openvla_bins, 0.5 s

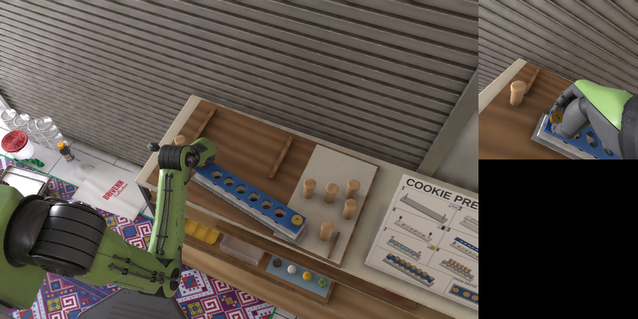R -114 8 1310, -4 47 88, 61 -69 39, 20, tips 12 30 124, 25 65 125, 6 66 124, -11 43 55. Base. Camera 1210, -4 -52 -85

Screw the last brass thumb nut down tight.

128 127 128 147 128 165 14 130 127 128 128 127 127 128 128 128 128 128 128 128 128 128
